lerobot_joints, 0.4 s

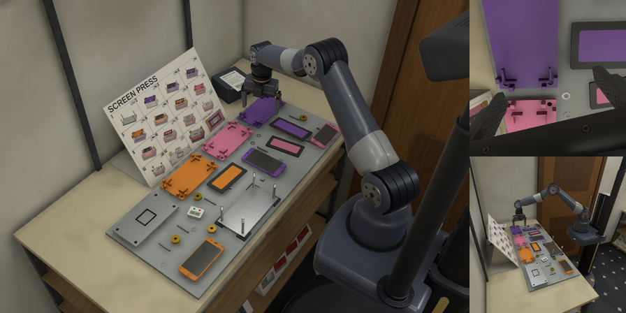R joints 24 63 49 -1 69 51, 618 -254 91, -1 -1 -100, -96 -26 1, 110. Torso joints 556. Base. Camera -94 852 1153, 42 -57 -71, -80 -60 -1
{"j1.pos": 24.3, "j2.pos": 62.7, "j3.pos": 48.6, "j4.pos": -0.5, "j5.pos": 68.7, "j6.pos": 50.6, "grip.pos": 100, "t1.pos": 555.7, "forward.pos": 0.0, "left.pos": 0.0, "turn_left.pos": 0.0}

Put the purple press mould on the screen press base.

{"j1.pos": 27.9, "j2.pos": 74.8, "j3.pos": 25.9, "j4.pos": -0.8, "j5.pos": 79.2, "j6.pos": 62.1, "grip.pos": 100, "t1.pos": 555.7, "forward.pos": 0.2, "left.pos": -0.1, "turn_left.pos": 0.0}
